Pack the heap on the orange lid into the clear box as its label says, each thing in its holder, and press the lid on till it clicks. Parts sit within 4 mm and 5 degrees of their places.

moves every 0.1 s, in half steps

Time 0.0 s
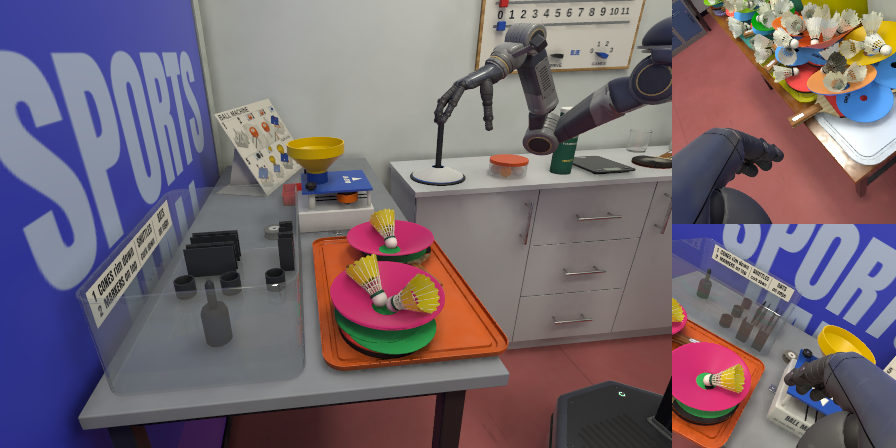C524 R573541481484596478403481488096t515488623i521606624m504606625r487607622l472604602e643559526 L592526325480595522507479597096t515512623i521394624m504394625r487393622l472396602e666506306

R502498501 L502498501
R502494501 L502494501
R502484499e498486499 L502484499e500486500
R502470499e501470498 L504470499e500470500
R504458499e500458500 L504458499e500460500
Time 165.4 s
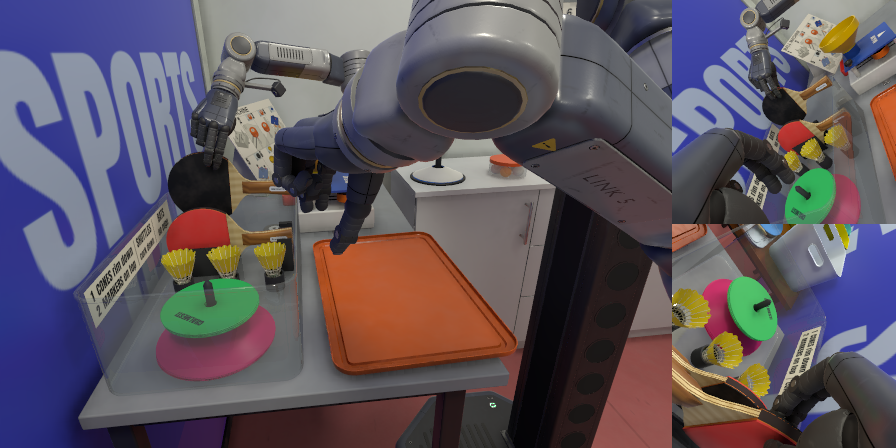C524 R433550447464593497509500400008t515535624i523558626m507558625r490543556l478541551e512514511 L495538336476593528538535415046t515484624i523422626m506423625r490460566l479461560e576541312

hold
hold
R497508497499500496500
R491520493500498492500
R491528493502498494500
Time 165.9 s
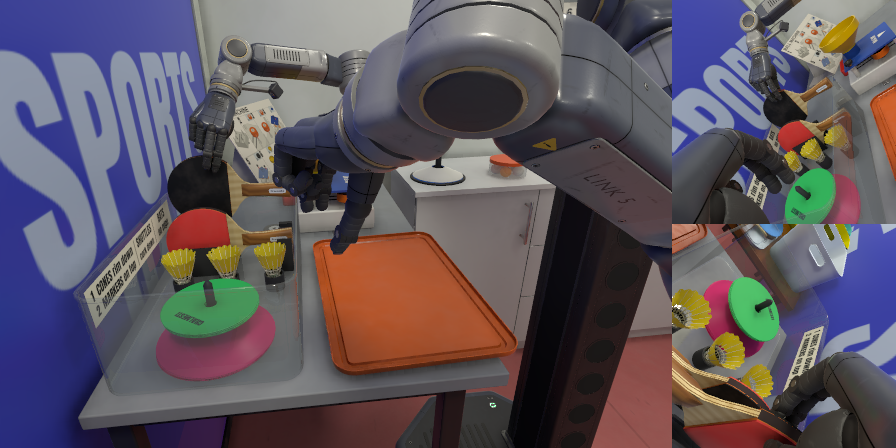C524 R432552446467594497510500400008t515535624i523558626m507558625r490543556l478541551e510514508 L495538336476593528538535415046t515484624i523422626m506423625r490460566l479461560e576541312

R495532496501498496500
R501538498
R502542501
R503544503
R504542501
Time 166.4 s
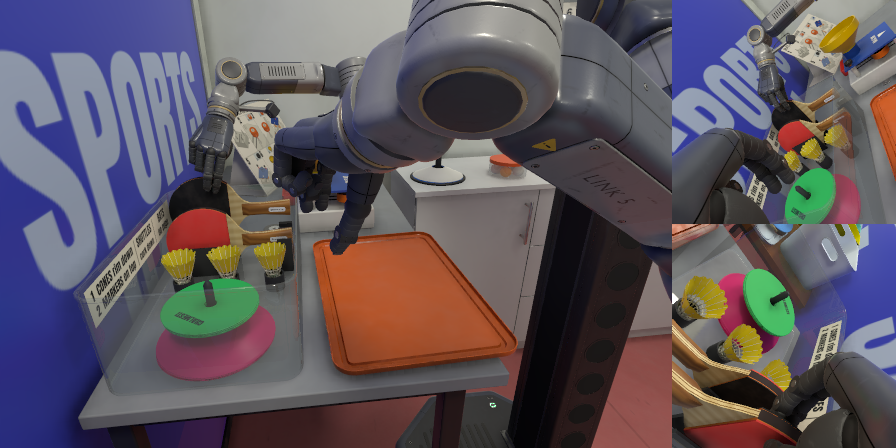C524 R431564445469595497510500401008t515535624i523558626m507558625r490543556l478541551e510518505 L495538336476593528538535415046t515484624i523422626m506423625r490460566l479461560e576541312

R502540499
R502538501e500508492
R504530501
R504520501
R504508501
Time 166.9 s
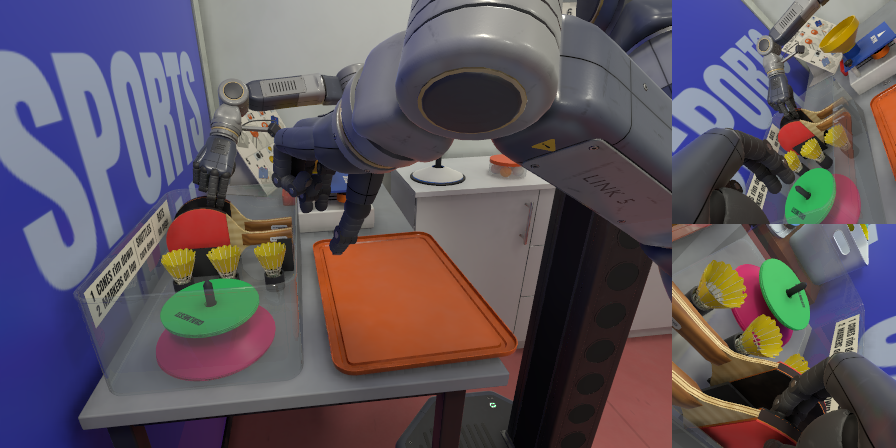C524 R431573445469595497510500401008t515535624i523558626m507558625r490543556l478541551e511522503 L495538336476593528538535415046t515484624i523422626m506423625r490460566l479461560e576540312

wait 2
R502498501
Rt501513496i499493498m499494498
Rt500504499i500498499m500498499
Rt500499500i500501500m500501500
Rt500498500i500502500m500502500
Rt500497500i499503500m500503500
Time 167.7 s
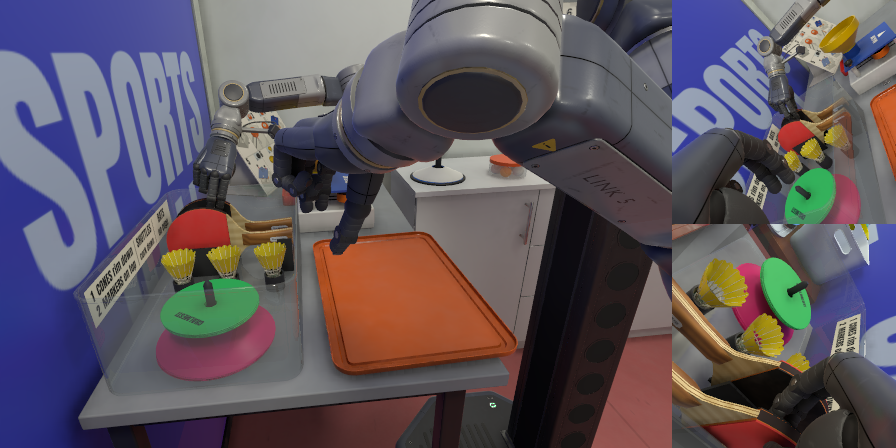C524 R431574445469595497510500401013t515532624i524560626m507560625r490543556l478541551e511522503 L495538336476593528538535415046t515484624i523422626m506423625r490460566l479461560e576540312

Rt500497500i500503500m500503500
Ri500504500m500503500r500500501l500500501
hold
Rr500499504l501498502
R502500499l501498503
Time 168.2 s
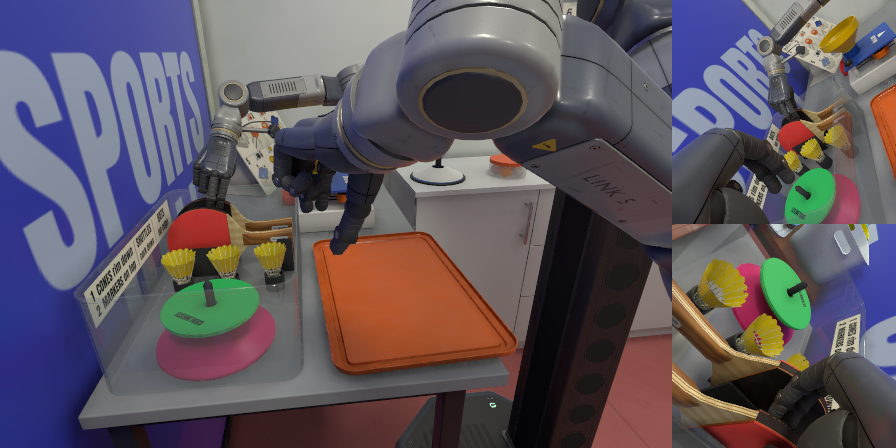C524 R431574445469595497510500401019t515530624i523564626m507563625r490542559l478540553e511522503 L495538336476593528538535415046t515484624i523422626m506423625r490460566l479461560e576540312

R504494499l501498504
R510474501r500497504l500499505
R514450502r500498504l500501503
R516430502501502498500l500500503
R517422507499502498500r500500502
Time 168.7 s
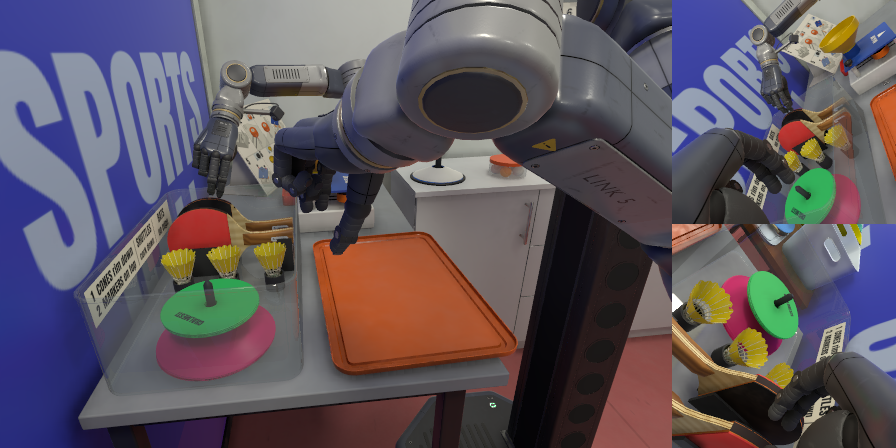C524 R434562445470595497510500400019t515530624i523564626m507563625r490540564l478539558e512519506 L495538336476593528538535415046t515484624i523422626m506423625r490460566l479461560e576540312

R534430526494508492500e516480540
R557444549490516485500i500499500r500500502e536494556
R576462568485520481500r500501501e562514566
R587476573480522482500r500501501e581530565
R590476571477522485500e594538558
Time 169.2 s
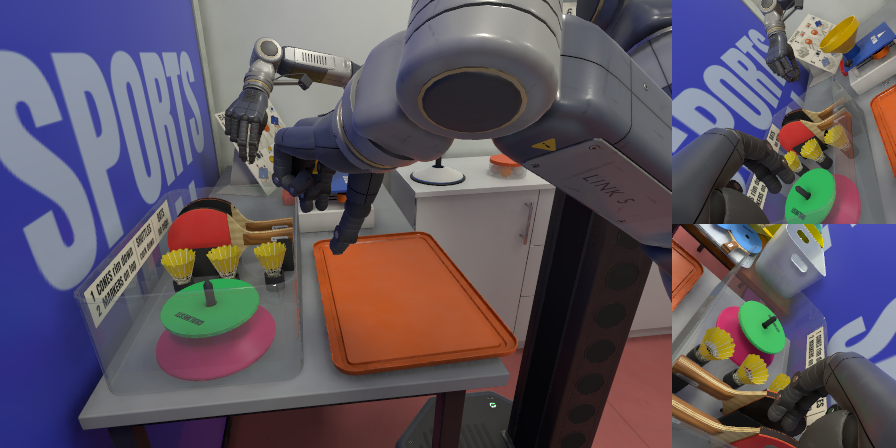C524 R452550460482598488492487401019t515530624i523563626m507563625r490540566l479539559e525520522 L495538336476593528538535415046t515484624i523422626m506423625r490460566l479461560e576541312

R590470570476520489500e599540547
R591466566475516493500e605542534
R592464564476512497500e604540522
R592460564479508500500e600534514
R585462560483506501500e586524506
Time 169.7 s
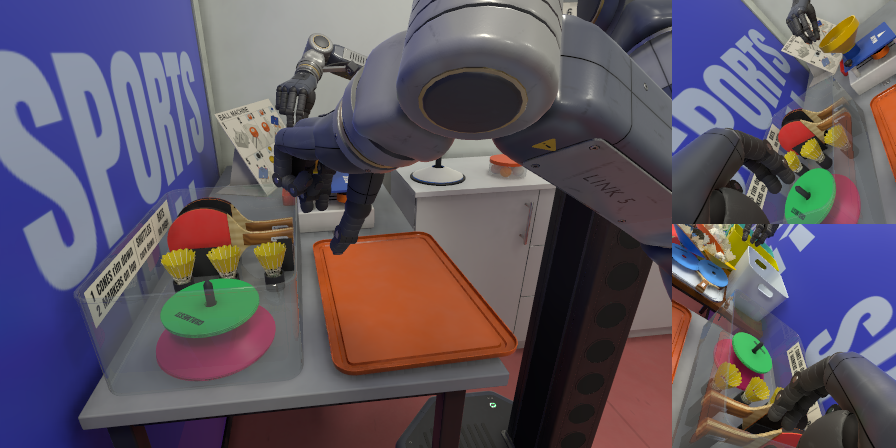C524 R477540478482594470479467408019t515530624i523563626m507563625r490540566l479539559e554531531 L495538336476593528538535415046t515484624i523422626m506423625r490460566l479461560e576541312

R552476536490504499500e549512502
R518492511496500499500
hold
hold
hold
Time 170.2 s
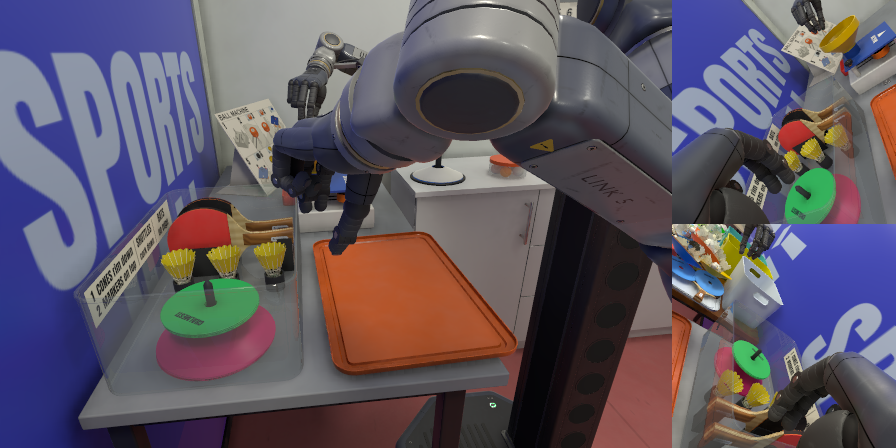C524 R481538481482593467478464409019t515530624i523563626m507563625r490540566l479539559e561533531 L495538336476593528538535415046t515484624i523422626m506423625r490460566l479461560e576540312

hold
B497501500
B487505500
R504498499 B474510500
L511498497501500502500 B461515500
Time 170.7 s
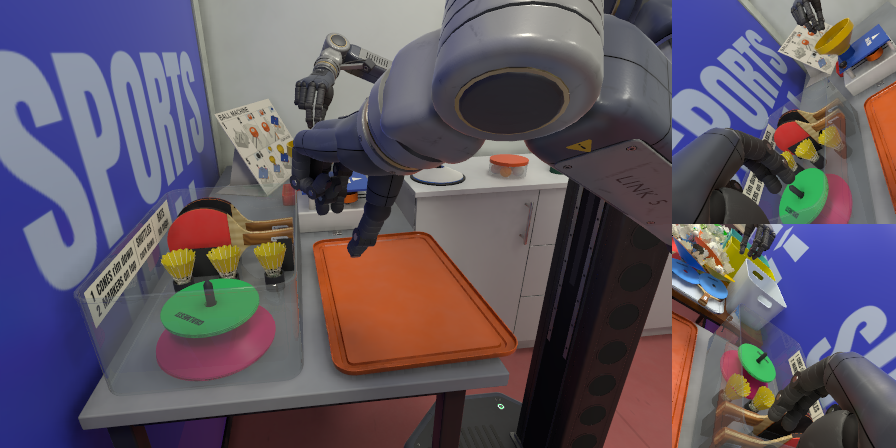C524 R488538479483593467478464409019t515530624i523563626m507563625r490540566l479539559e567533529 L501538335477593528538535415046t515484624i523422626m506423625r490460566l479461560e582541310

L516496494 B452519500
B447521500
B447521500
B450520500
B457517500
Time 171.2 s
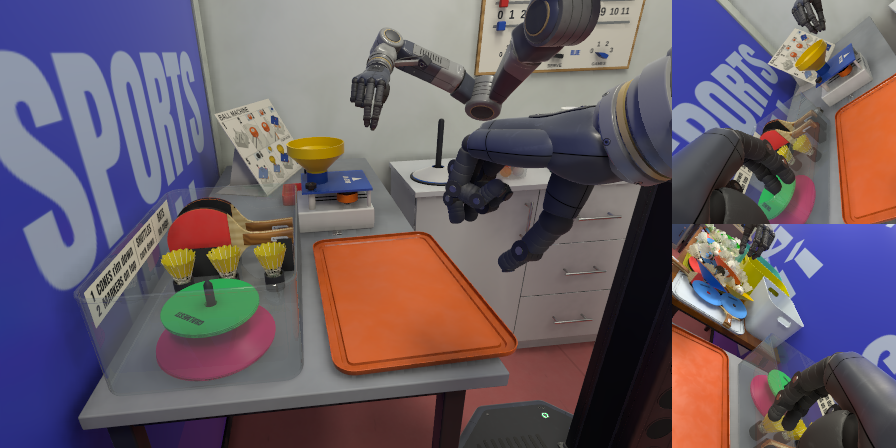C524 R519537470482593467478464409019t515530624i523563626m507563625r490540566l479539559e596533521 L533538325475593528538536415046t515484624i523422626m506423625r490460566l479461560e611541302

B468513500
B480508500
hold
hold
hold
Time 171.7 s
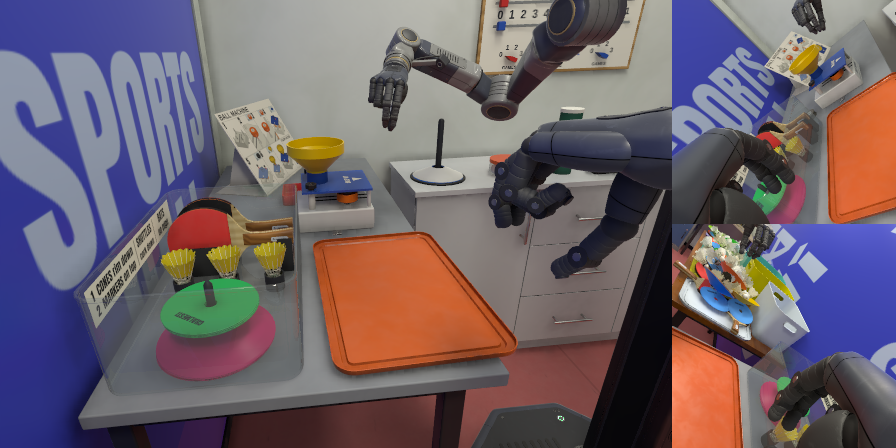C524 R526538468482593467478464409019t515530624i523563626m507563625r490540566l479539559e606533518 L540538323476593528538536415046t515484624i523422626m506423625r490460566l479461560e621541299

hold
hold
hold
hold
hold
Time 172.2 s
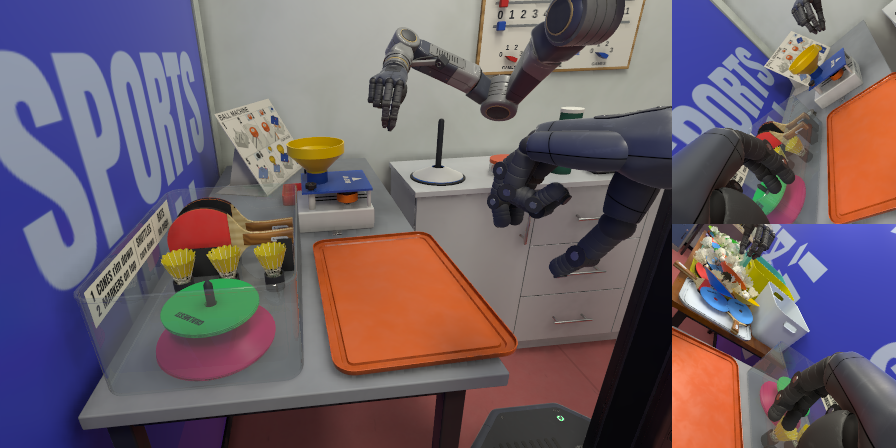C524 R527537468482593467478464409019t515530624i523563626m507563625r490540566l479539559e606533518 L540538323476593528538536415046t515484624i523422626m506423625r490460566l479461560e621541299

hold
hold
R482522462508510486500t500496500i500505500m500505500 L502526542503500488500t500495500i500507500m500505500
R461544424517522470500t500494500i500507500m500507500 L505552583507502477500t500488500i500514500m500512500
R454550414521528462500 L503562597506504471500t500488500i500514500m500512500
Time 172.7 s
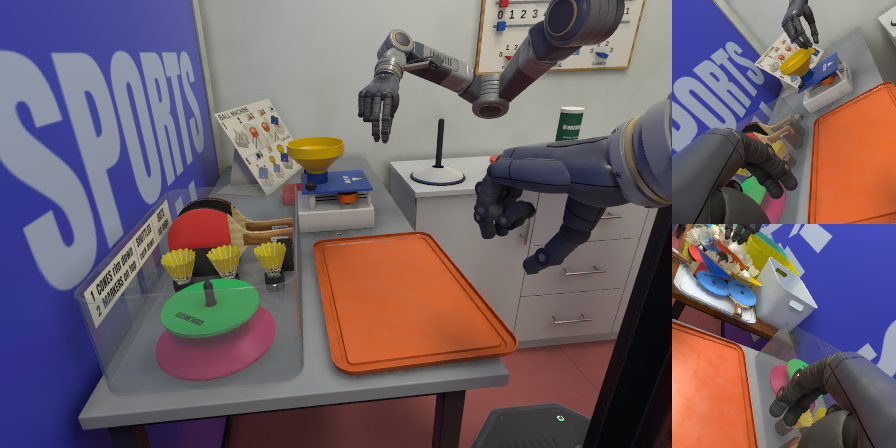C524 R521544458494597477464476410029t515525624i523569626m507569625r490540566l479539559e599531518 L540545335487594532541534416029t515476625i523432626m506431626r490460566l479461560e620544302

R457546419525530463500t500497500e413456498 L503560599505504468500t500489500i500513499m500513500e483518522
R461542424526534466500 L507556600505508468500t500490500m500506500
R466538430528538468500 L511554599501510473500t500496500m500506500
R472536432529542473500 L514552602497512480500t500495500
R474536432529544477500 L518550603493514490500t501494498i500503499m500504498r500500499l500500499e475512522
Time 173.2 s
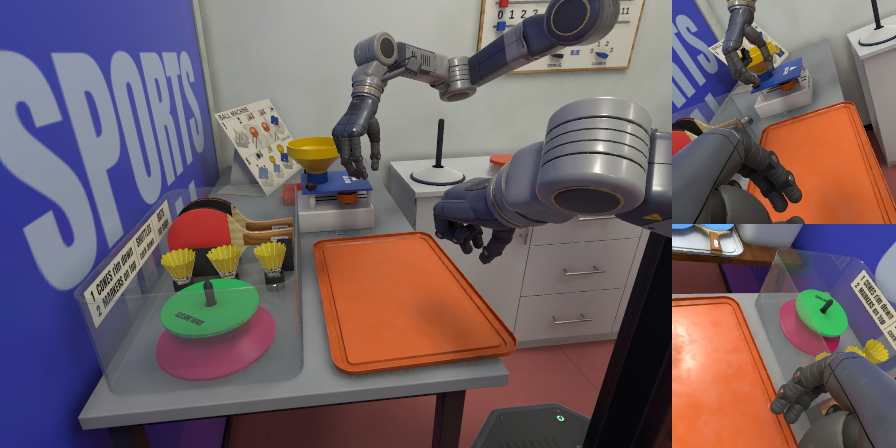C524 R512556439521598500433514427032t515524624i523570626m507570625r490540566l479539559e574519513 L543561364514594532541524412008t515465625i523442625m506442626r490460566l479461560e614549310

R476534433526546482500 L522548604485516500500t500498500i500500501m500501500r500501500e479510521
R478534433525548484500 L524546605483516510500r500501500e482512528
R482534430523550486500 L525544607480516519500r500500501e485514531
R485536427520550489500 L529544608478516525500r500499500l500500501e483514530
R488542426519548491500 L532542607477514529500
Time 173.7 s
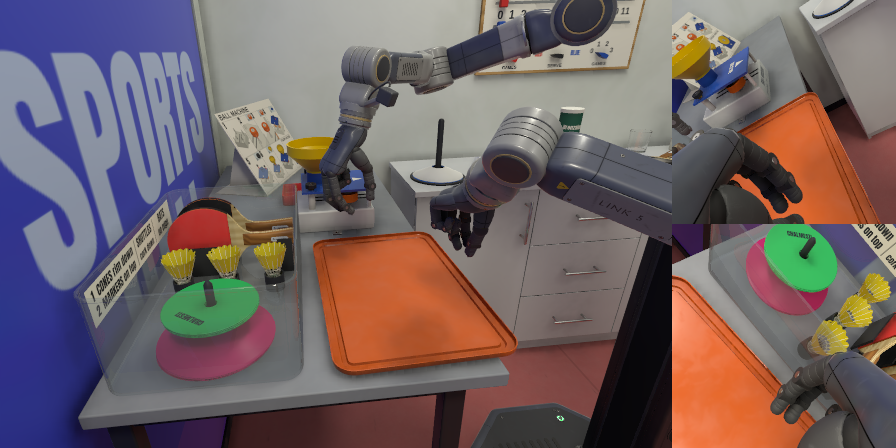C524 R506566420537592508412538470032t515524624i523570626m507570625r490540566l479539559e554513493 L549575393504599511524510403007t515464625i523442626m506443626r490460566l478461560e609552317

R490552426517544492500 L530544604479514531500
R495564446510530495500 L528548599481512530500
R499568473502514499500e495520461 L525554588487510525500
R500542492e500512485 L518566561491506516500
R502512501 L510570532496502507500
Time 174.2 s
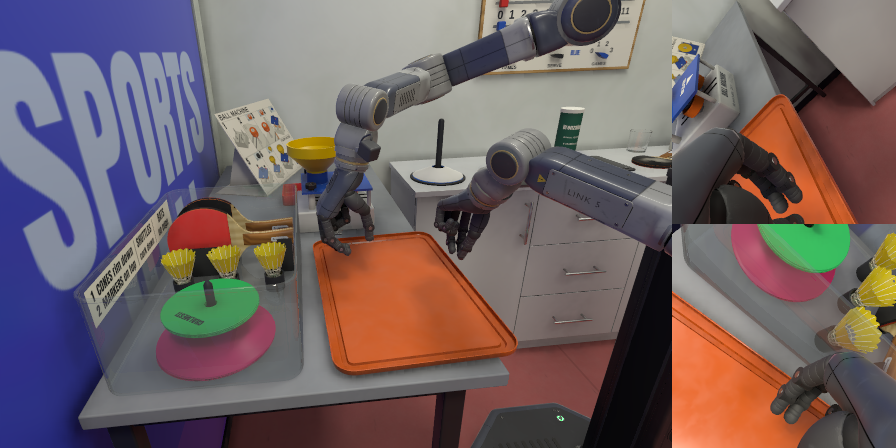C524 R505580410542591506410542489032t515524624i523570626m507570625r490540566l479539559e548516477 L554591415484599497514500401007t515464625i523442626m506443626r490459566l478461560e605556327

L505546510
hold
hold
hold
hold
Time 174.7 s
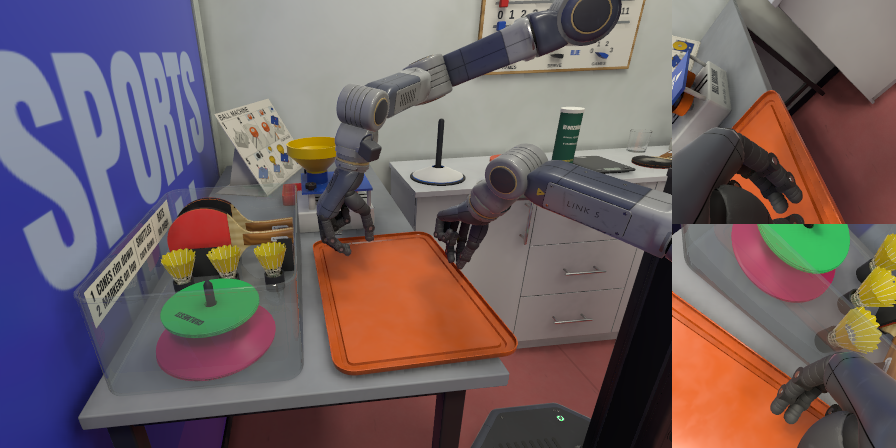C524 R505580410542591506410542489032t515524624i523570626m507570625r490540566l479539559e548516477 L555594415483599498514500401007t515464625i523442626m506443626r490459566l478461560e608557329

L502500501
R502498499 L502510501499502502500
R503496497 L502528501
L502536501
R501496498 L502532499
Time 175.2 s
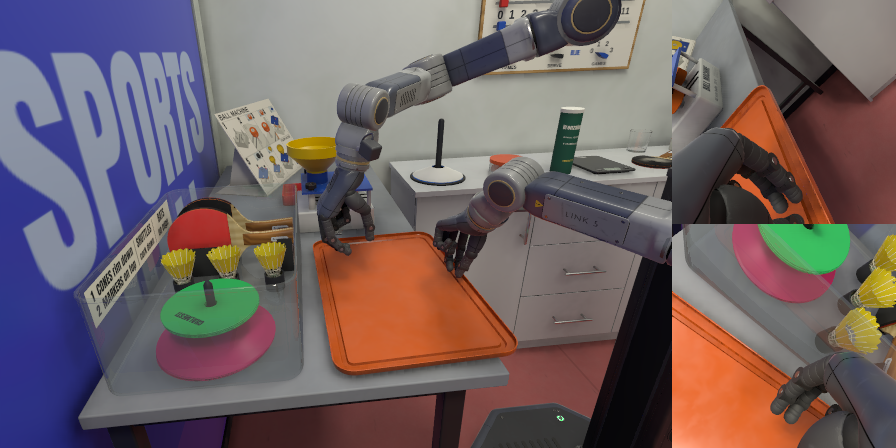C524 R505580409542591506410542489032t515524624i523570626m507570625r490540566l479539559e548516477 L555601416483598497513500401007t515464625i523442626m506443626r490459566l478461560e609558329

L513524499
L529514502
L545504504
L553502505i501500500
L555502503
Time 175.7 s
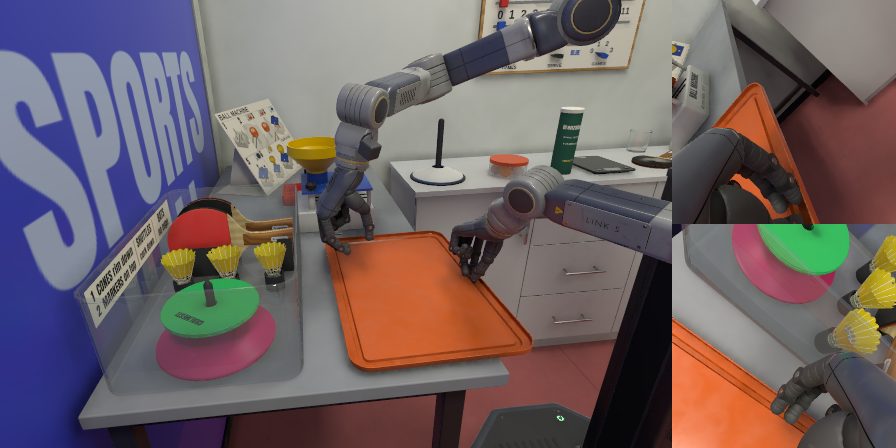C524 R505580409542591506410542489032t515524624i523570626m507570625r490540566l479539559e548516477 L564603417482598498513500401006t515464625i524444626m506443626r490459566l478461560e615558327

L556500501i501499500
L547506503499498502500i500499500
L532518503500500508500i500498500
L518526501498500514500
L510532501498500516500
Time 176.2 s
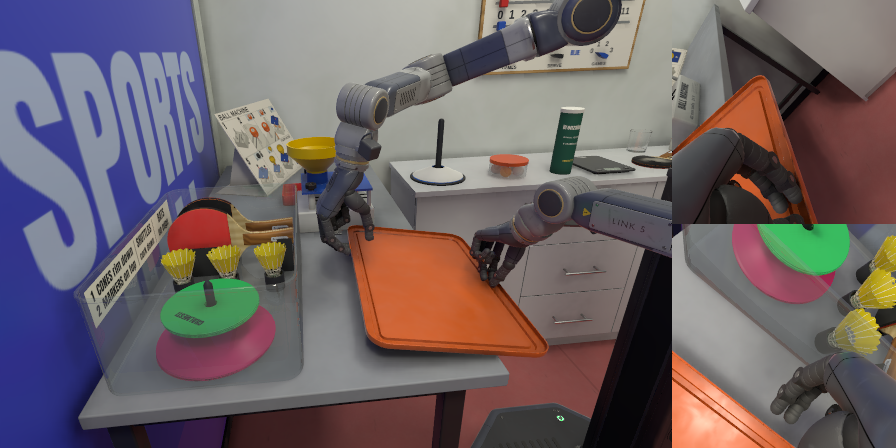C524 R505580409542591506410542489032t515524624i523570626m507570625r490540566l479539559e548516477 L573607417475597497514500401007t515464625i524443625m506443626r490459566l478461560e616556321

L506528502501500513500i500499500
L502514499500500506500
hold
Li500501500
hold
hold
Lm500500499
L501500498
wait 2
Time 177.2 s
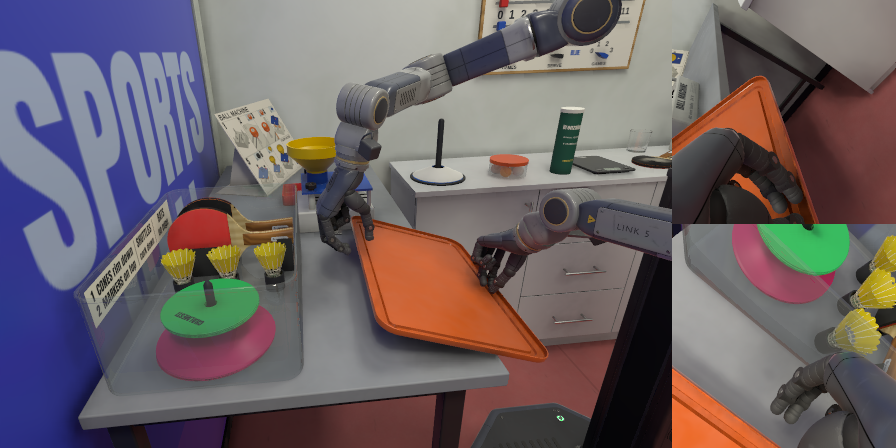C524 R505580409542591506410542489032t515524624i523570626m507570625r490540566l479539559e548516477 L573610417471596497514501401006t515464625i524443625m506443625r490459566l478461560e616556320

Lm500500501
hold
R503502503
R506516514500504500500
R507532527499508502500
R505540524499508504500
R504540514498506501500
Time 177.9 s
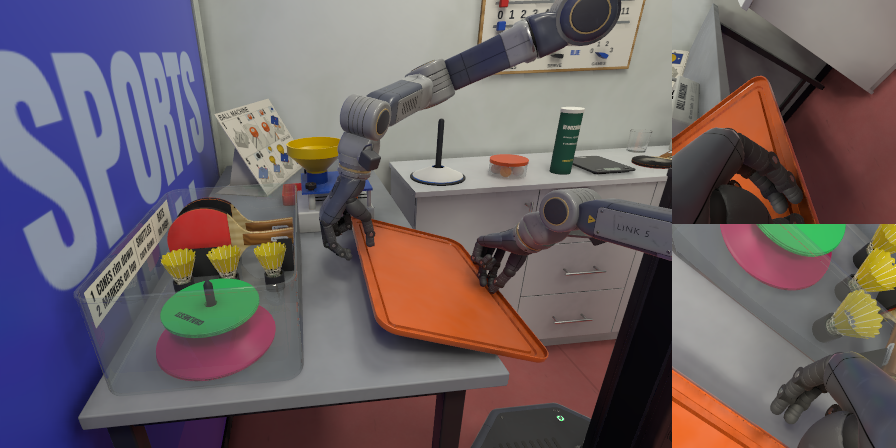C524 R506586413541591504409541493032t515524624i523570626m507570625r490540566l479539559e551520480 L573610417471596497513501401006t515464625i524443625m506443626r490459566l478461560e616556320

R507538506499502496500
R508536502501500490500
R509524498503500476500
R513512499503500461500 Lm500499500
R520506502502500457500e479488448 Lm500499499
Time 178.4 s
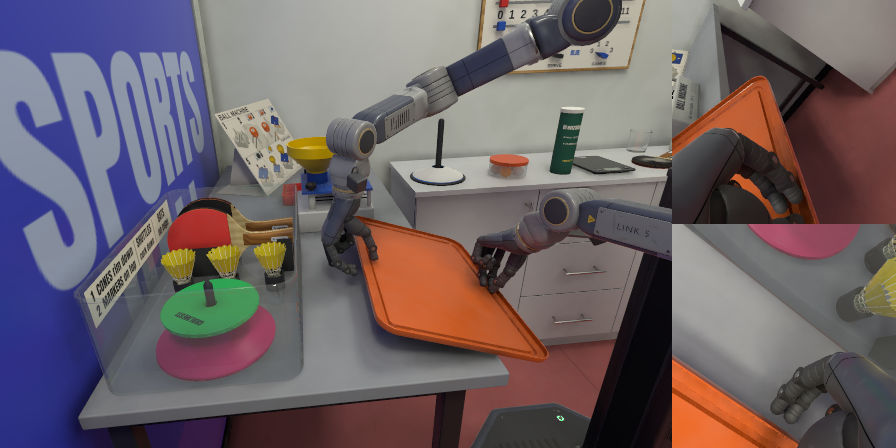C524 R508594414557582504418557494032t515524624i523570626m507570625r490540566l479539559e550523474 L573610417471596497514501401006t515464625i524443625m506443625r490459566l478461560e616556320

R525504501503500461500
R516500501503500476500
R508500500500500492500 Lm500500501
hold
R502498501
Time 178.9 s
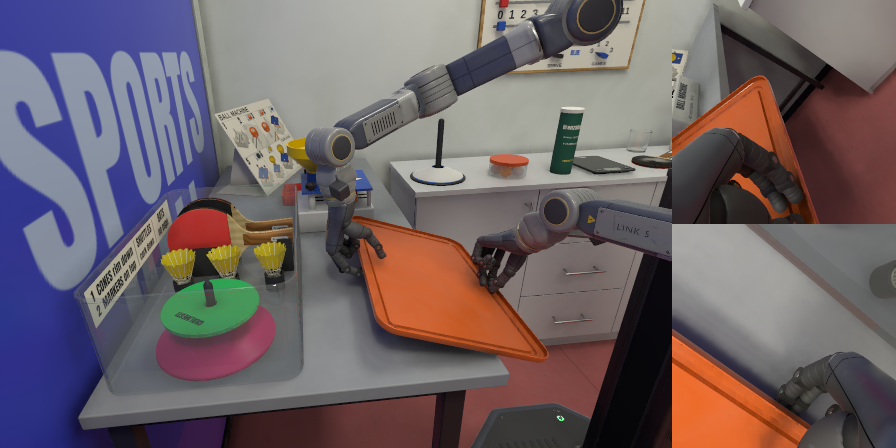C524 R512594414572569505431572495032t515524624i523570626m507570625r490540566l479539559e548521467 L573610417471596497514501401006t515464625i524443625m506442625r490459566l478461560e616556320

Lt499500499
hold
Lm500501500
R502498499 Lt500500501
hold
hold
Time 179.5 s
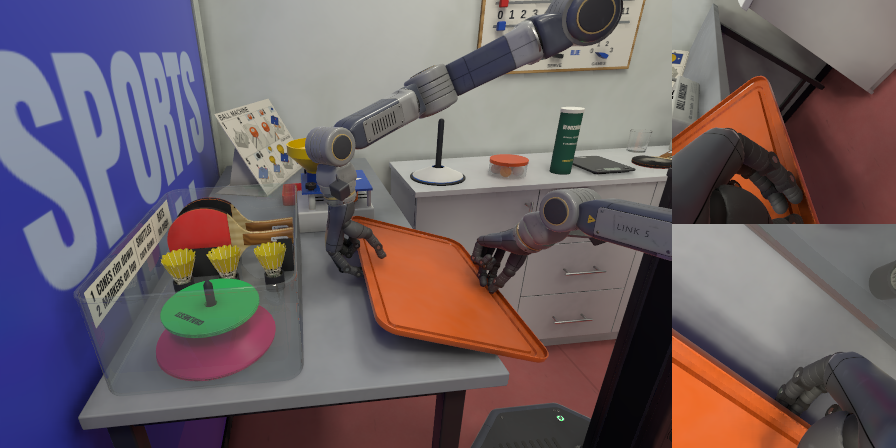C524 R512594414572570505431572495032t515524624i523570626m507570625r490540566l479539559e548521467 L573610417471596497514501401005t514463625i524443625m506443625r490459566l478461560e616556320

Lt501500500
hold
Rt500506500i500493500m500495500 Lm500499500
hold
Rt500505500i500493500m500495500
Rt500504500i500493499m500495500
Rt500504500i500493499m500495500
